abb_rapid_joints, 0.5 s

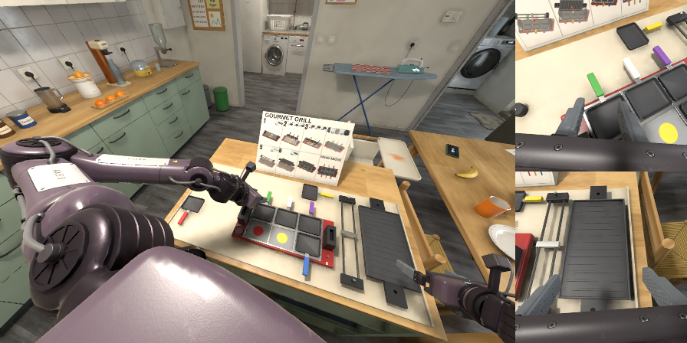R joints 3 60 -9 123 -58 -30 -98, 492 -235 145, 58 27 -77, 42 -91 0, 110. L joints 113 96 -139 136 -29 -33 -83, 427 276 133, 63 -13 -77, -19 -98 1, 44. Torso joints 813. Base. Head 37 46. Camera 117 49 665, 55 42 -72, 60 -80 0
T_ROB_R: MoveAbsJ [2.9,60.1,-8.5,123.1,-57.6,-29.8,-98.4], vmax, fine, tool0;
T_ROB_R: g_MoveTo 110.0;
T_ROB_L: MoveAbsJ [112.5,96.0,-139.1,136.2,-29.4,-32.7,-82.8], vmax, fine, tool0;
T_ROB_L: g_MoveTo 43.9;
Set_torso [813.0];
Set_base [0.0,0.0,0.0];
Set_head [36.9,46.1];

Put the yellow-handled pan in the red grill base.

T_ROB_R: MoveAbsJ [2.9,60.1,-8.5,123.2,-57.6,-29.8,-98.3], vmax, fine, tool0;
T_ROB_L: MoveAbsJ [109.7,97.5,-136.2,135.7,-29.2,-31.1,-85.4], vmax, fine, tool0;
Set_base [0.0,0.1,0.0];
